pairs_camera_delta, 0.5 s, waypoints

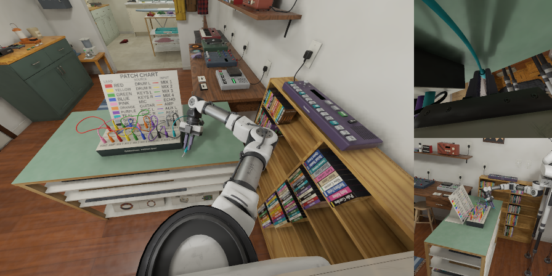R -101 46 709, -23 96 16, 94 26 -24, 12. Base. Camera 1357, 0 -66 -75

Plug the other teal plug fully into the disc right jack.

position x=-20 y=-139 z=-122 rotation rx=+31.4 ry=-0.2 rz=-13.6 grip=-11 | base forward=+0 left=+0 turn_left=+0.0
